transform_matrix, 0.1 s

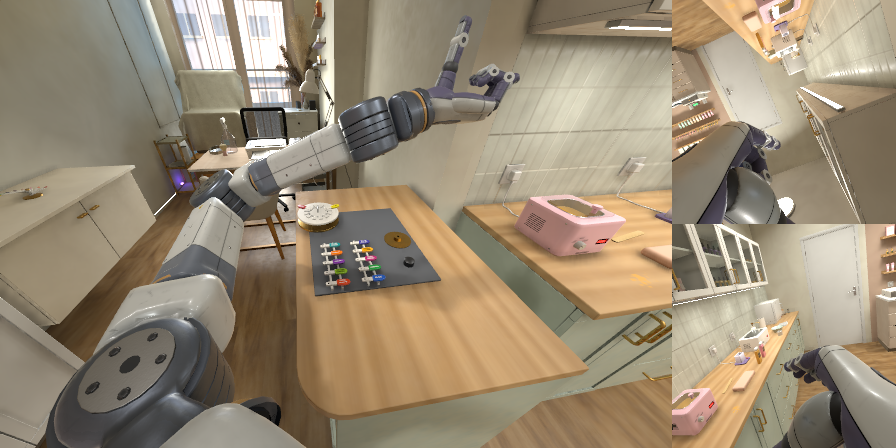R 406 -348 424, 73 41 -55, 62 -73 28, 96, tips 15 -12 123, 21 106 124, 4 106 125, -13 107 122, -28 104 102. L 579 177 514, 60 -14 79, -58 60 55, 72, tips 15 12 123, 16 -106 124, 6 -44 74, -10 -40 66, -21 -39 60. Base. Head 43 34. Camera 115 61 493, 61 56 -56, 68 -73 0
right matrix: 0.286 0.617 0.733 0.406 0.543 -0.735 0.406 -0.348 0.790 0.282 -0.545 0.424; gripper: 0.096; thumb: 0.015 -0.012 0.123; index: 0.021 0.106 0.124; middle: 0.004 0.106 0.125; ring: -0.013 0.107 0.122; little: -0.028 0.104 0.102
left matrix: 0.554 -0.576 0.601 0.579 0.784 0.603 -0.144 0.177 -0.279 0.552 0.786 0.514; gripper: 0.072; thumb: 0.015 0.012 0.123; index: 0.016 -0.106 0.124; middle: 0.006 -0.044 0.074; ring: -0.010 -0.040 0.066; little: -0.021 -0.039 0.060
base: 0.000 0.000 0.000
head: 0.749 0.593

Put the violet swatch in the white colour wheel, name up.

right matrix: 0.287 0.617 0.733 0.406 0.543 -0.735 0.406 -0.349 0.789 0.281 -0.545 0.424
left matrix: 0.314 -0.551 0.773 0.590 0.899 0.434 -0.057 0.226 -0.304 0.713 0.631 0.488; gripper: 0.071
head: 0.748 0.593
